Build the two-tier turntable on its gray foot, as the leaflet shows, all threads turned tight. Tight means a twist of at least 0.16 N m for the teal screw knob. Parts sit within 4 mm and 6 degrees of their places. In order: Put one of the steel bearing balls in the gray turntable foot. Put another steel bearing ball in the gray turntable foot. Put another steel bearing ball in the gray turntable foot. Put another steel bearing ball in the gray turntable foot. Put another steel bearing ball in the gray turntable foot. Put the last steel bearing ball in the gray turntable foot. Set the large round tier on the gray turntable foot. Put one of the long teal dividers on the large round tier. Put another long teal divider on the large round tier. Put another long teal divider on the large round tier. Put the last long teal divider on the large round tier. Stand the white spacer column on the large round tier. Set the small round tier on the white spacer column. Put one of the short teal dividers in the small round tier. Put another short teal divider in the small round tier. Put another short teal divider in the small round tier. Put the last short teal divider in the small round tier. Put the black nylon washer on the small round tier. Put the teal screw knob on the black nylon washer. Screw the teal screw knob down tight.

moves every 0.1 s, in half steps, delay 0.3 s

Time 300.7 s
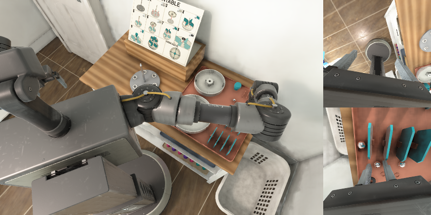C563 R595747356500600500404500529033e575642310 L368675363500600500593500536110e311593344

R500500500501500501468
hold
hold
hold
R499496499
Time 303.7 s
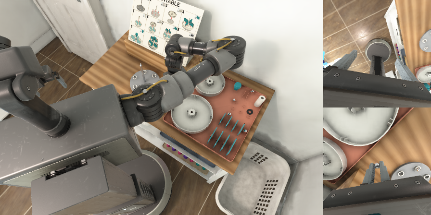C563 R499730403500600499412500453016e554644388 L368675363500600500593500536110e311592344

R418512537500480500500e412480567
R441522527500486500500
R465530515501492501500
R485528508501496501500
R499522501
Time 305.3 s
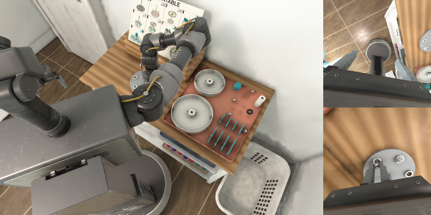C563 R475741414500600499424500435016e528645409 L368675363500600500593500537110e311592344

hold
R499502499
hold
hold
R500502500500500500517
hold
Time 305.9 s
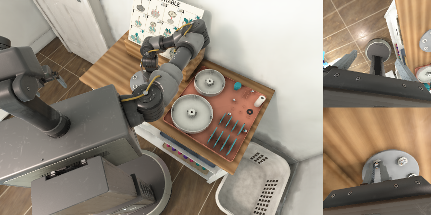C563 R475745415501600500424501435016e527647410 L368675363500600500593500537110e311592344

hold
R499502499
hold
hold
R501490499
R504472499500498500500
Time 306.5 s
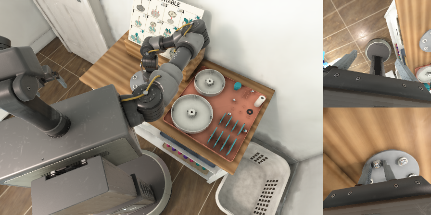C563 R475745415501600500424501435033e527647410 L368675363500600500593500536110e311592344

R517458492500490500500
R540456482500480500500
R568462471500468500500
R591468460500456500500
R607474451500448500500
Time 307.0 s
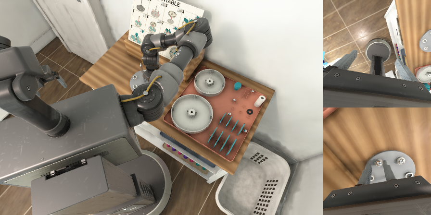C563 R477739413500600501428501431033e530644408 L368675363500600500593500537110e311592344

R613478449499446499500
R616480449499444499500
R613482449500444500500
R613488446499442499500
R610492446499442499500
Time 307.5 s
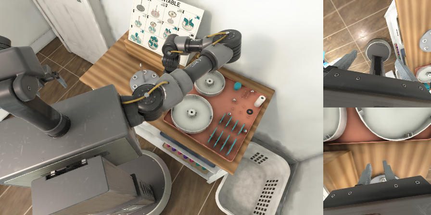C563 R507730401500600501469501405033e560641380 L368675363500600500593500536110e311592344

R612494444500442500500e545504362
R612496441500442500500e533480367
R612498441499442499500e518452383
R613502443500442497500e507432401
R613506443501442499500e498446412
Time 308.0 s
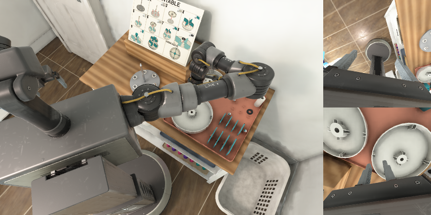C563 R535728387499600500517500402033e574644349 L368675363500600500593500536110e311592344

R612510444501442499500
R607518445501444499500
R591524452500452500500
R571530462500462500500
R545536478501476499500
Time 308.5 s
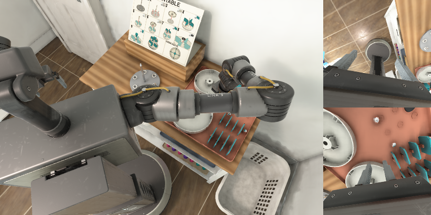C563 R566730372500600500566500425033e576631322 L368675363500600500593500536110e311592344

R522536488500488497500
R507526496e503518503
R500516500
R499510501
R500506500500500500500
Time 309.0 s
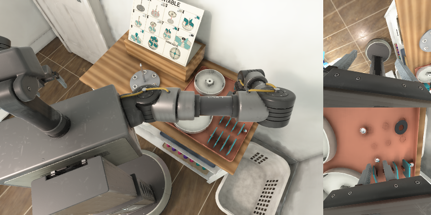C563 R580739364500600500582500443033e575632316 L368675363500600500593500537110e311592344

hold
hold
R497514500
R497528500
R497530500
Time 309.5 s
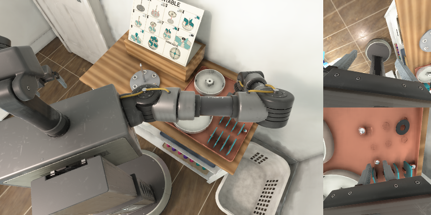C563 R580741365500600500582500443033e576633317 L368675363500600500593500536110e311592344

R499524499
R499516499
R499510499
R500504500501500501500
hold
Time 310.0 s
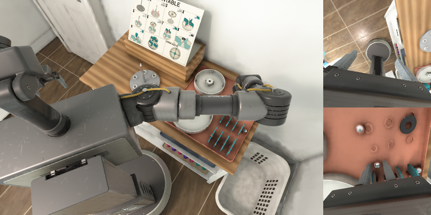C563 R580747364500600500582500443033e576636320 L368675363500600500593500536110e311592344

hold
hold
R499500499500500500468
hold
hold
hold
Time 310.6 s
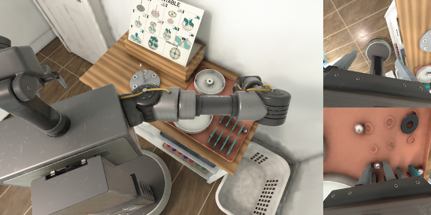C563 R580748364500600500582501443033e576636320 L368675363500600500593500537110e311592344

hold
hold
R500488500
R499470501
R492460512500502500500
R483458529500506500500e500490508
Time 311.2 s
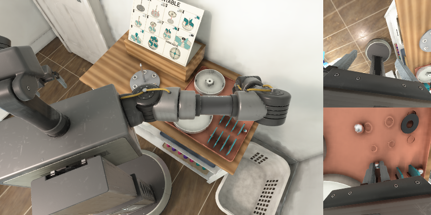C563 R580748364500600500582501443016e576636320 L368675363500600500593500537110e311592344

R468464554500510500500e501502531
R453474573499512499500e503510554
R438480581497514500500e502514571
R430482580500516500500e499514574
R422482571500516500500e495516575
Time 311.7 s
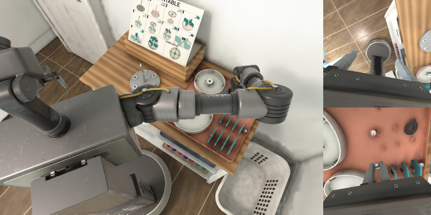C563 R574738373500600501579500439016e576633321 L368675363500600500593500536110e311592344

R412480564500516500500e494514573
R408480559500516500500e489518577
R407482558500516500500
R405484557500516500500
R404486552500516500500
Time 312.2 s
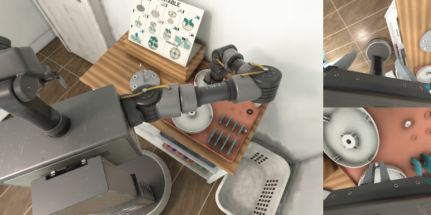C563 R553733393500600500569500428016e575637341 L368675363500600500593500536110e311592344

R404486549499516501500
R401488549499516501500
R399490549500516500500
R400494548501516501500
R400498548501514501500e439504591
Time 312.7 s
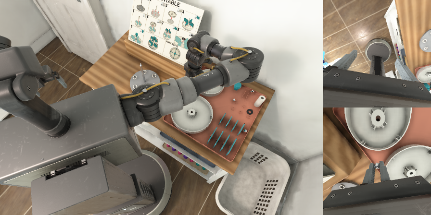C563 R527729407500600500557500418016e569641364 L368675363500600500593500536110e311592344

R400500548500514500500e429492592
R402500546500516500500e421482588 Le499500499
R400504545500516500500e416474582
R402508544500514500500e409470575
R406514542500514500500e408474568
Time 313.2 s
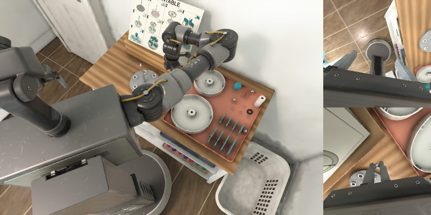C563 R500728420500600500545500411016e552643390 L368675363500600500593500536110e311592344

R423522535501512501500
R446532524501508501500
R471534513501504501500
R490526504
R499518501
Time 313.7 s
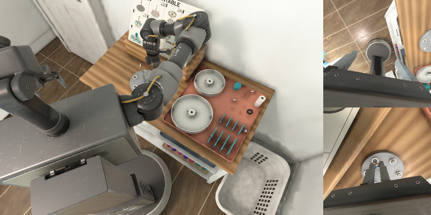C563 R475732431500600500533500406016e528638409 L368675363500600500593500537110e311592344

R501512499500500500500
hold
hold
R500500500
hold
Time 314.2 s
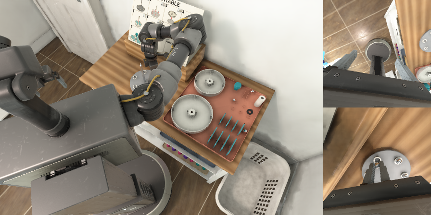C563 R473738432500600500532500405016e524642412 L368675363500600500593500536110e311592344

hold
R499516499
R499530499
R500530500500502500500
R500524500
R500516500
R500508500
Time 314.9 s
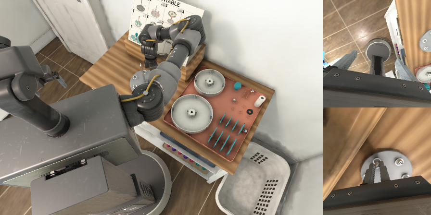C563 R473742432500600500532500405016e523645412 L368675363500600500593500537110e311592344

hold
R499502499
hold
hold
R500502500500500500517
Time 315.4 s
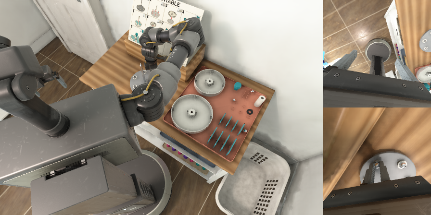C563 R473745432500600500531500405016e522646412 L368675363500600500593500537110e311592344

hold
hold
hold
R501498499
R503482497
R509466495
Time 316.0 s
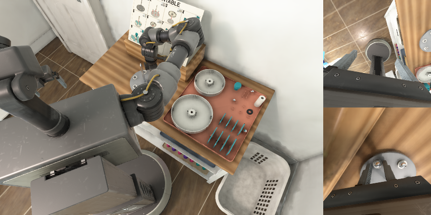C563 R473745432500600500531500405033e522647412 L368675363500600500593500536110e311592344

R528460486
R551466475
R572474467e568480459 Le501500499
R588482457500498500500e583484446
R596488453
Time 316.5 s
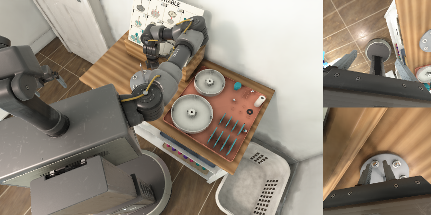C563 R477739430500600500531500405033e526643410 L368675363500600500593500537110e311592344

R596490453
R594490455
R594492455
R594492455499498499500
R597494455
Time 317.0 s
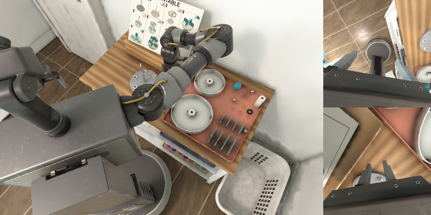C563 R502734418500600500532501405033e548641394 L368675363500600500593500536110e311592344

R597494458
R597494461
R599496461
R598498462
R599498463e525494420
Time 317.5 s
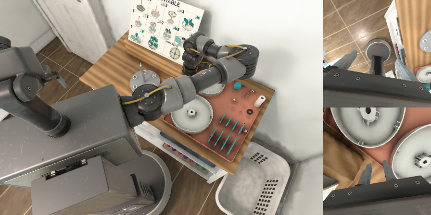C563 R528732407500600500533500406033e566643369 L368675363500600500593500537110e311592344

R599498463e517478430 Le500500500
R601498465e511466438
R601498468
R601500468
R599502469
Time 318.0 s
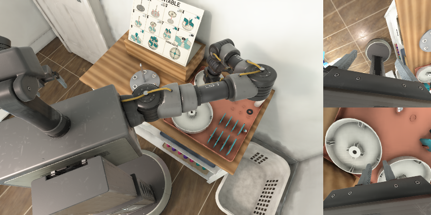C563 R556732397500600500533500406033e574642346 L368675363500600500593500536110e311592344

R596508469
R586516473
R560526480
R536532489
R516528496
